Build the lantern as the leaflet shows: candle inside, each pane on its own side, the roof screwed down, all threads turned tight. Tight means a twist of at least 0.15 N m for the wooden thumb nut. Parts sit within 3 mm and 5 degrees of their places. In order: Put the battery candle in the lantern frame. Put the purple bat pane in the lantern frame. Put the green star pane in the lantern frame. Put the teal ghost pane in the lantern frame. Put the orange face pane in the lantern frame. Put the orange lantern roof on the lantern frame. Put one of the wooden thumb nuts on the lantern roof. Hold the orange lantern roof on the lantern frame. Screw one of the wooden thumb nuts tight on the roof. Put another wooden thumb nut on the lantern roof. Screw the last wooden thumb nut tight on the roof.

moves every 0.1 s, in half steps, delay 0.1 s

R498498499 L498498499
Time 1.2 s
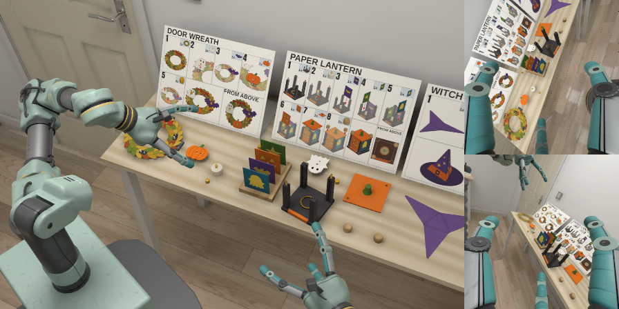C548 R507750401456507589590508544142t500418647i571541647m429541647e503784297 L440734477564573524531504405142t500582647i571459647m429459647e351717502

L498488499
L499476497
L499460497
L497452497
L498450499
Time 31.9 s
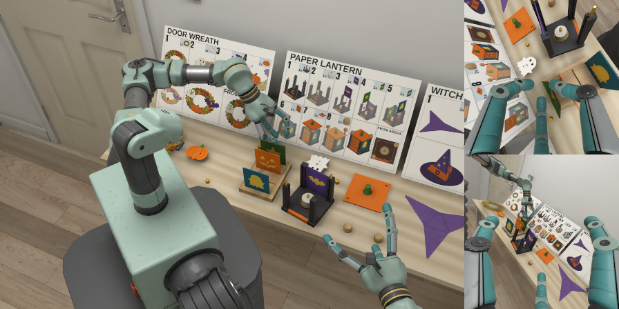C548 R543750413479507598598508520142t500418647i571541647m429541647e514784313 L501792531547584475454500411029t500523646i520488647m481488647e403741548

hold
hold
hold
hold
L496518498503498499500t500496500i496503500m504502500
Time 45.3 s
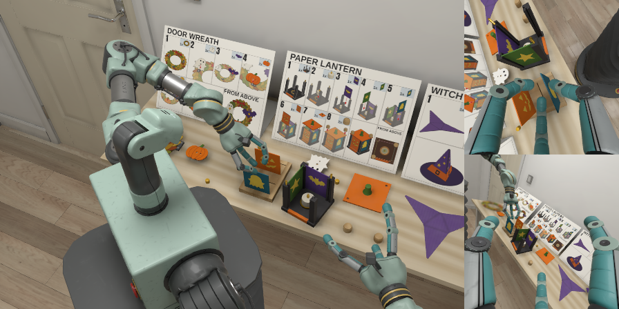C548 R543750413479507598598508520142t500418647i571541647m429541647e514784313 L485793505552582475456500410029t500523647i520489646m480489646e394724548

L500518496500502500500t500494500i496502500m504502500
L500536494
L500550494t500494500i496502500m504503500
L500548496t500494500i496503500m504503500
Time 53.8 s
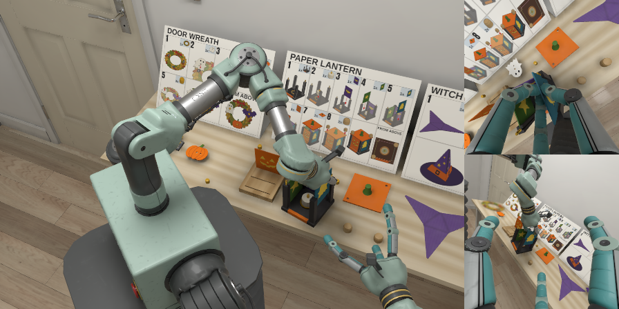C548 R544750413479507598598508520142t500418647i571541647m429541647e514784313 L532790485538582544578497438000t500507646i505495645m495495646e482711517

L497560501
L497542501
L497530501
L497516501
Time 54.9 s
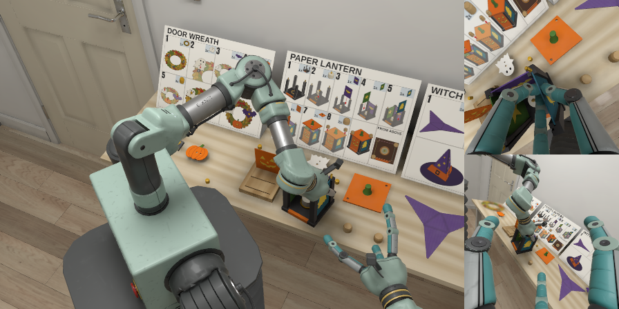C548 R544750413479507598598508520142t500418647i571541647m429541647e514784313 L532801485538581544578497438002t500509647i507493646m494493647e484721516

Lt500503499i502499499m497499499
Lt500509500i507497501m493497500
Lt500515500i512495502m488495501
Lt500511500i510496502m489496501
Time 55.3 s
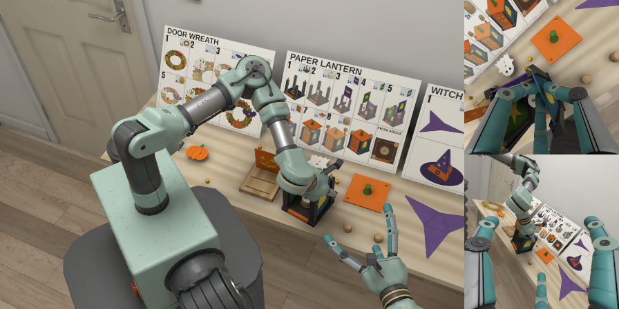C548 R544750413479507598598508520142t500418647i571541647m429541647e514784313 L532801485538582544578497438017t500518647i513491646m487491646e484721516

Lt500505500
hold
Lm499500500
Li501500500
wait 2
L497476501
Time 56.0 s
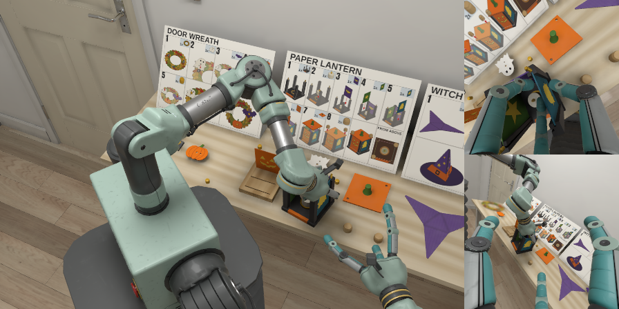C548 R544750413479507598598508520142t500418647i571541647m429541647e514784313 L532801485538581544578497438030t500523647i519488647m480488647e484721516

L496454500498498499500
L493434506496494498500
L487430510491488496500
L479440519484478496500
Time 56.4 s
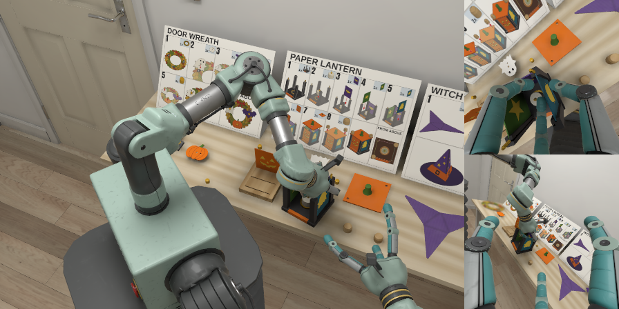C548 R544750413479507598598508520142t500418647i571541647m429541647e514784313 L531795485537582544579496439030t500523647i520488647m480488647e482715518

L471454529477468493500
L464468535474462494500
L462478538473458493500
L460486538473458493500
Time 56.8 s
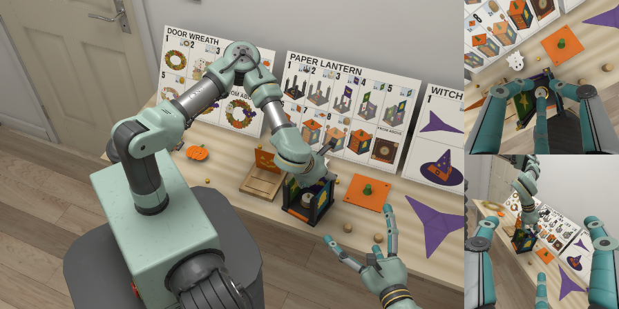C548 R544750413479507598598508520142t500418647i571541647m429541647e514784313 L527788489534585540588487454030t500523647i520488647m480488647e475714525

L460490539474458494500
L460494539474456496500
L459496541476456496500
L459496541474456496500
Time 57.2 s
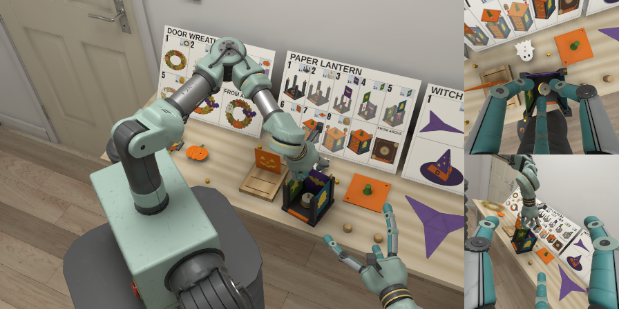C548 R544750413479507598598508520142t500418647i571541647m429541647e514784313 L522787495528589535595480475030t500523647i520488647m480488647e468716531

L457496541476456496500
L457496541476456496500
L457498541477456497500
L459498541477454497500
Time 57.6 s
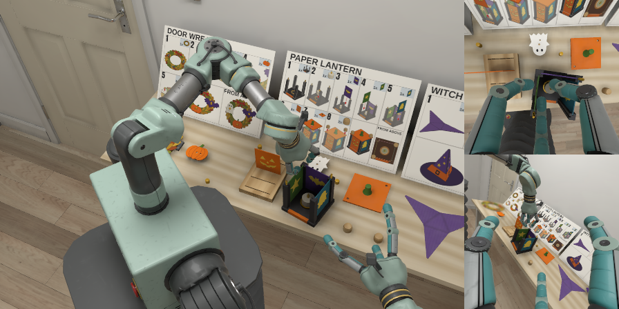C548 R544750413479507598598508520142t500418647i571541647m429541647e514784313 L516787501523593529597476501030t500523647i520488647m480488647e459720538

L459498541478454500500
L459500541480454500500
L459498541480454500500
L458500539480452502500
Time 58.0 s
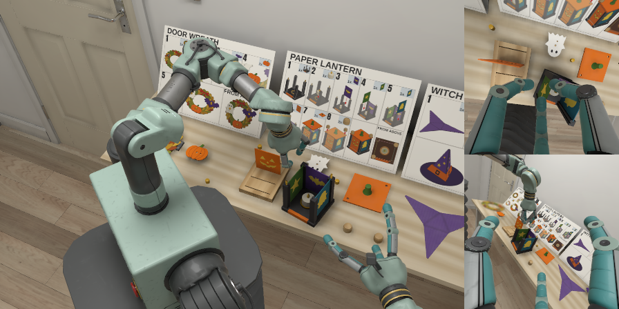C548 R544750413479507598598508520142t500418647i571541647m429541647e514784313 L509787507517596522593477528030t500523647i520488647m480488647e449723543

L460500539481452503500
L460502539481452503500
L460506539481454503500
L462510538483454504500
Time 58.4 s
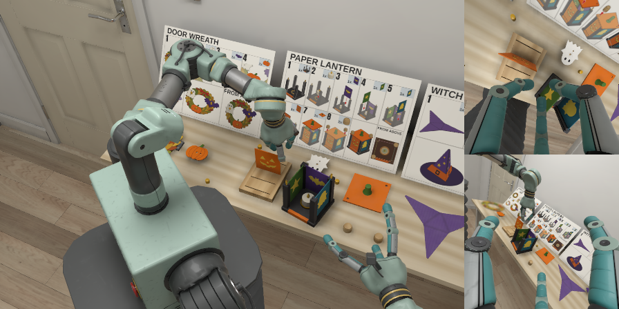C548 R543750413479507598598508520142t500418647i571541647m429541647e514784313 L503787513511598515583482553030t500523647i520488647m480488647e440726546

L464516535482454506500
L467522532484452506500
L471526529484454506500
L475528524487458505500
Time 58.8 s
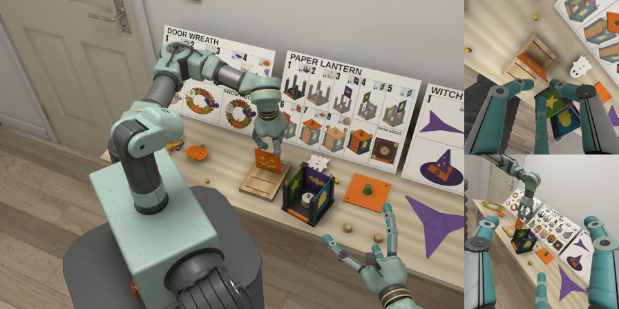C548 R543750413479507598598508520142t500418647i571541647m429541647e514784313 L497790519505600507565492576030t500523647i520488647m480488647e431730548

L479528519489462506500
L483522515491470505500
L486518512494478504500
L491510507497486503500
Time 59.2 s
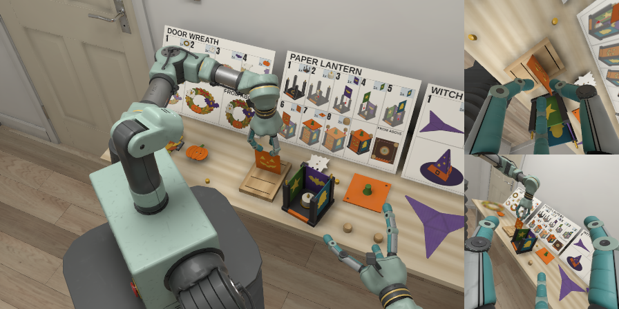C548 R543750413479507598598508520142t500418647i571541647m429541647e514784313 L494794522501600502550498587030t500523647i520488647m480488647e428733548

hold
hold
hold
hold
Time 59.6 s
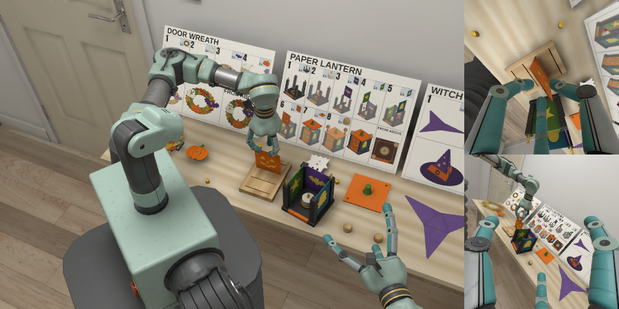C548 R543750413479507598598508520142t500418647i571541647m429541647e514784313 L493796523500600500545500590030t500523647i520488647m480488647e427733548

hold
L499496497
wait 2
L500512496t500495500i496503500m504503500
L500526494499500497500
L500536494t500495500i495503500m505503500
L500534496t500495500i495503500m505503500
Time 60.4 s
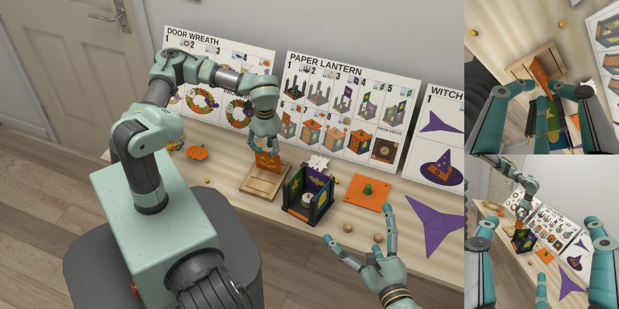C548 R543750413479507598598508520142t500418647i571541647m429541647e514784313 L493798522500600500545500589022t500519647i517491647m483491647e428735548

L499522497t500495500i495503500m505503500
Lt500495500i495503500m505503500
Lt500495500i495503500m505503500
Lt500495500i495503500m505503500
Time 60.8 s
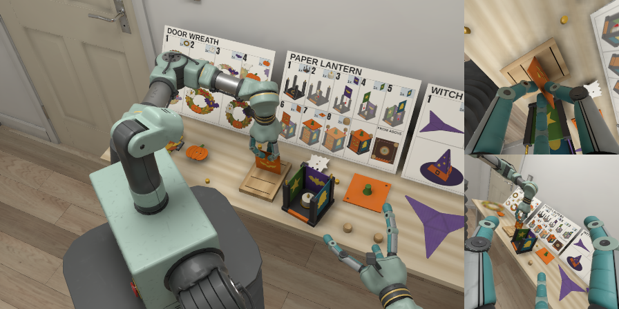C548 R543750413479507598598508520142t500418647i571541647m429541647e514784313 L493802522501600500545500589011t500513647i512493647m488493647e428737548

Lt500495500i495503500m505503500
Lt500500499i499501499m506503499
Lt500488493i485509490m515509490
Lt500477485i473516477m526516477
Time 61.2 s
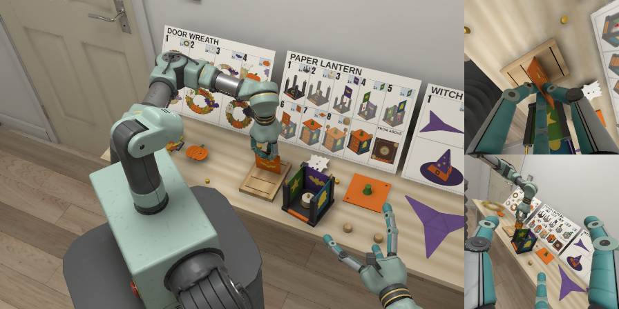C548 R543750413479507598598508520142t500418647i571541647m429541647e514784313 L493802522501600500545500590003t500511648i508495648m493495648e428737548

Lt500470479i466520467m533520466
Lt500472480m531519468
L498494499t500472480m531519468
L498476499
L499452497
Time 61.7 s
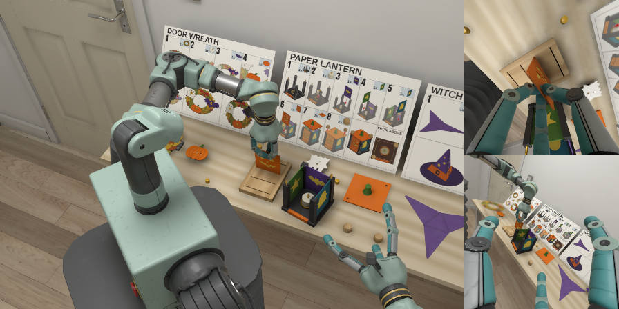C548 R543750413479507598598508520142t500418647i571541647m429541647e514784313 L493802522501600500545500590000t500508646i506496645m496496646e428737548

L501420492500504500500
L505396483500508500500
L510378476499510502500
L516372468499512502500
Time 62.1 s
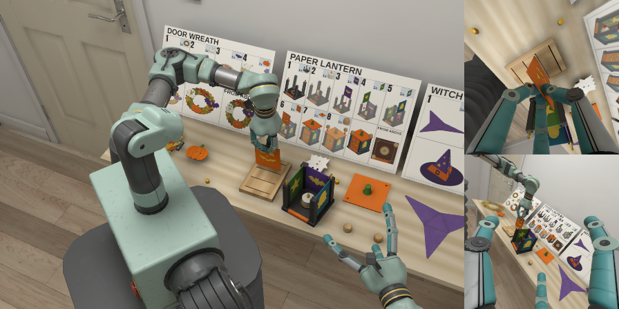C548 R543750413479507598598508520142t500418647i571541647m429541647e514784313 L494790521501600500547500588000t500508646i506496645m496496646e429730548

L524382447499512502500
L536400424500514500500
L548428401500514500500
L556454387500514500500
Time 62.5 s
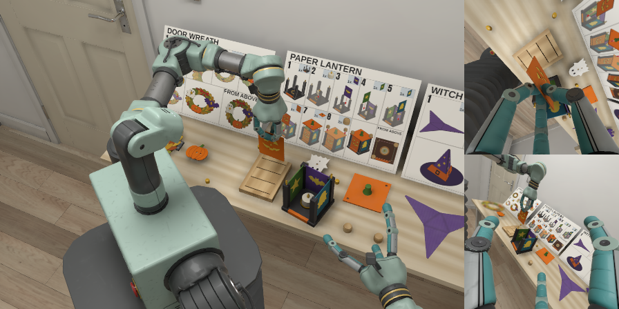C548 R543750413479507598598508520142t500418647i571541647m429541647e514784313 L497774514500600500552500586000t500508646i506496645m496496646e435723547

L558474381500512500500
L558486381500512500500
L554492392500510500500
L546496406500510500500
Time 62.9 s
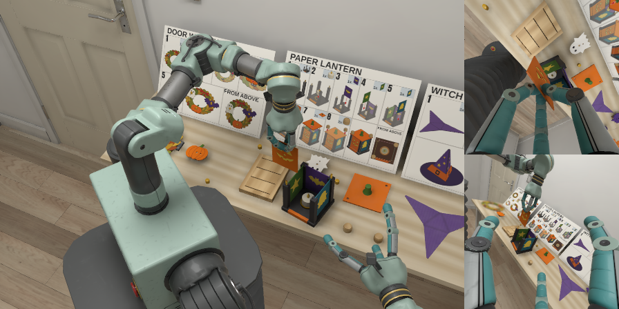C548 R544750413479507598598508520142t500418647i571541647m429541647e514784313 L508768494500600500558500581000t500508646i506496645m496496646e457719539

L535498426
L525498445500506500500
L514498467
hold
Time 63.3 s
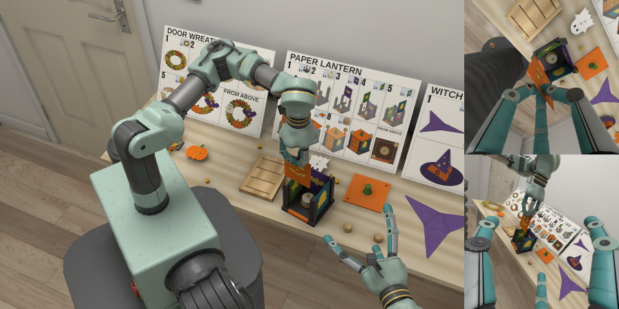C548 R544750413479507598598508520142t500418647i571541647m429541647e514784313 L514768483500600500561500579000t500508646i506496645m496496646e465719533

hold
hold
hold
hold
hold
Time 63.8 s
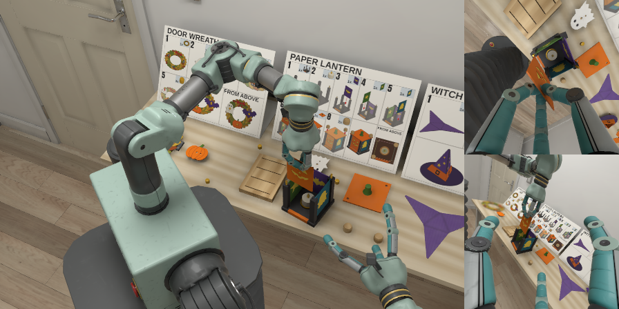C548 R544750413479507598598508520142t500418647i571541647m429541647e514784313 L515768481500600500562500579000t500508646i506496645m496496646e467719532

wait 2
L496514500498498499500
L496528498496498500500
L497538497
L499534497496498498500
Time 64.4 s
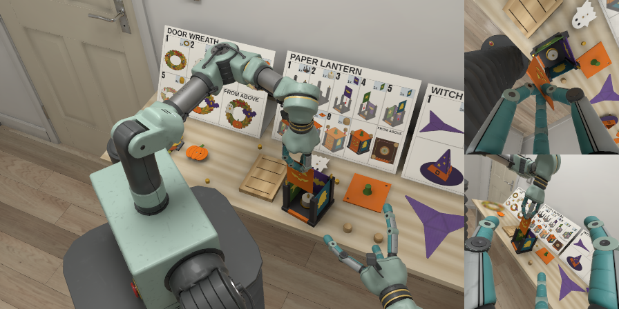C548 R544750413479507598598508520142t500418647i571541647m429541647e514784313 L515771481500600499561501579000t500508646i506496645m496496646e467721532

L498528499
L497522501
L497514501
L497506501500500500500
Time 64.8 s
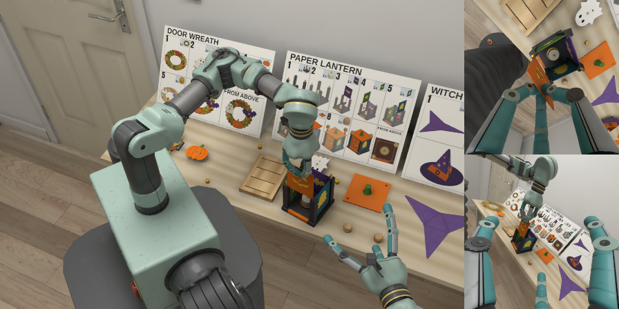C548 R544750413479507598598508520142t500418647i571541647m429541647e514784313 L515776481500600498561501579000t500508646i506496645m496496646e467725533

hold
hold
hold
L496516500
L496538500
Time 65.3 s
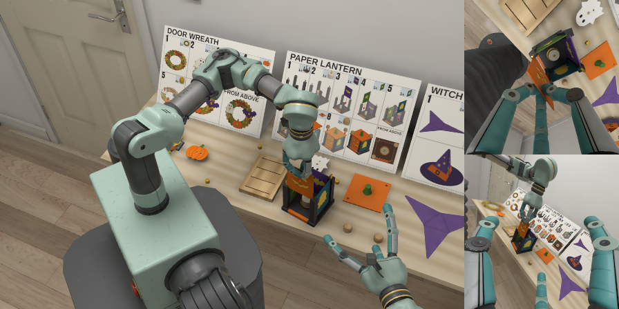C548 R544750413479507598598508520142t500418647i571541647m429541647e514784313 L515777481500600498561501579000t500508646i506496645m496496646e467726533

L496564500
L497580501
L497588501
L497586501
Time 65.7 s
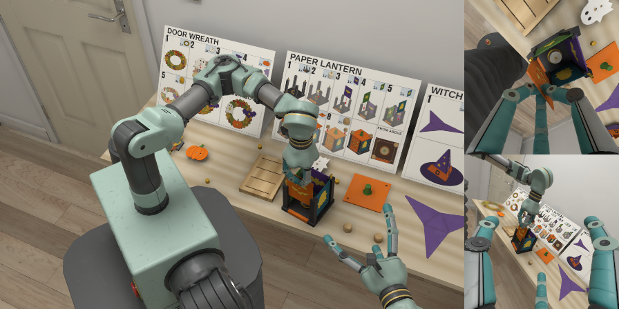C548 R544750413479507598598508520142t500418647i571541647m429541647e514784313 L515788481500600498561502579000t500508646i506496645m496496646e466733533

L497574501
L497558501
L496542498
L498528499
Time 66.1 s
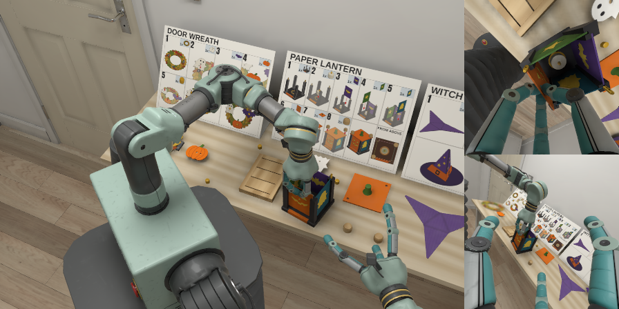C548 R544750413479507598598508520142t500418647i571541647m429541647e514784313 L515798481500600498561502579000t500508646i506496645m496496646e465739532

L496516500
L497506501
hold
hold
Lt500485491i482511486m518511486
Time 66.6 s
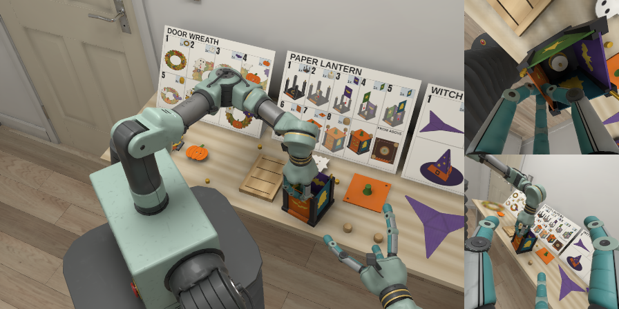C548 R544750413479507598598508520142t500418647i571541647m429541647e514784313 L515801481500600498561501579000t500508646i506496646m496496646e465741532

Lt500501500i499500500m501500500
Lt500501500i501499500m499499500
Lt500502500i502499500m498499500
Lt500503499i503499499m497499499
Lt500508500i507497500m492496500
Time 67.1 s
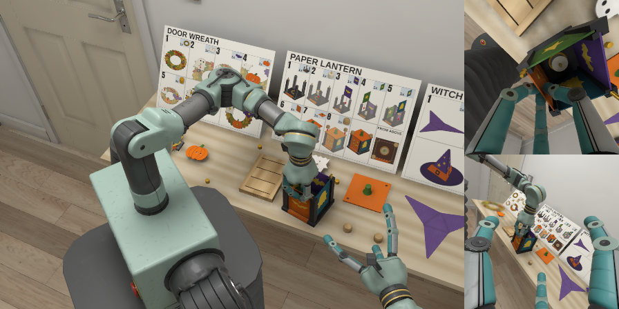C548 R544750413479507598598508520142t500418647i571541647m429541647e514784313 L515801481500600498561502579004t500512646i508494646m493494646e465741532

Lt500517500i515492500m483491500
Lt500516501i516491501m482491501
Lm488494501
hold
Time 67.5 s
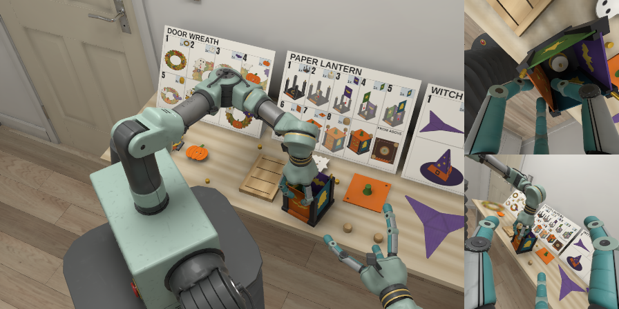C548 R544750413479507598598508520142t500418647i571541647m429541647e514784313 L515801481500600498561502579037t500528646i522487646m477486646e465741532

hold
Li501500500m499500500
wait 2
L497476501
L502452501500502500500
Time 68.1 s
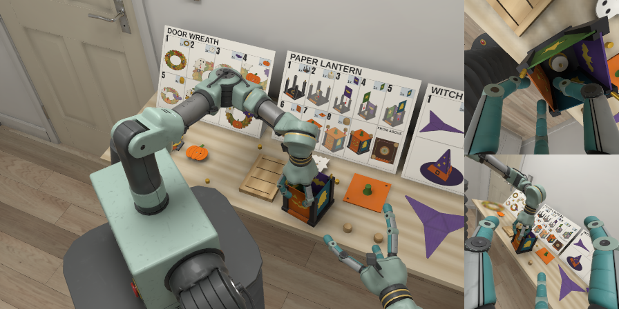C548 R544750413479507598598508520142t500418647i571541647m429541647e514784313 L515801481500600498561502579043t500530647i526485647m474485647e465741532

L517426507503512497500
L534412512509522495500
L560420523512534492500
L581436529516540494500
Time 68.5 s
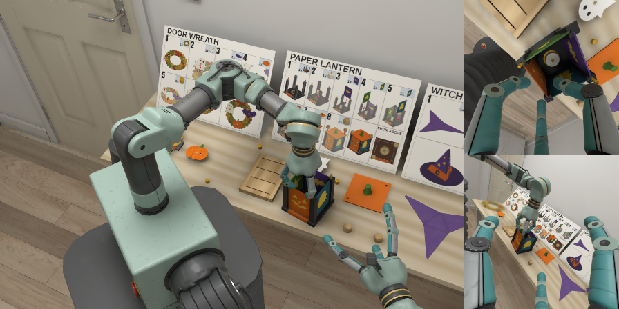C548 R544750413479507598598508520142t500418647i571541647m429541647e514784313 L519789483502600501568498573043t500530647i526485647m474485647e468732531

L600460535518546494500
L611476540518546492500
L616490544518546492500
L618500545520546493500
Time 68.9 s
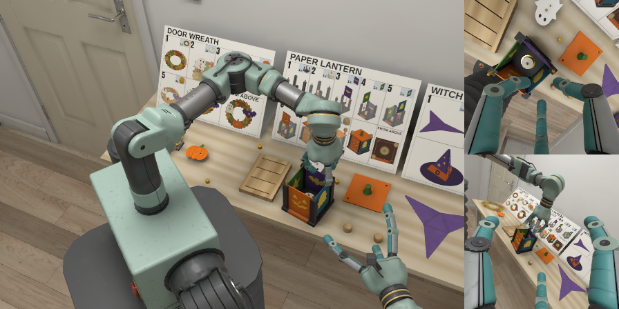C548 R544750413479507598598508520142t500418647i571541647m429541647e514784313 L534784488506600508582491557043t500530647i526485647m474485647e474725527

L616510544520546493500
L610520542522548494500
L599538537523546497500
L584556533523546497500
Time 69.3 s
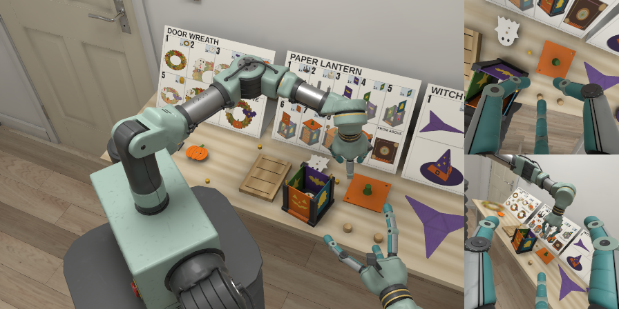C548 R544750413479507598598508520142t500418647i571541647m429541647e514784313 L555787495512598518594483530044t500530647i526485647m474485647e484722516

L565580525523546497500
L548596520522544498500
L533600514522540498500
L524594510520536500500
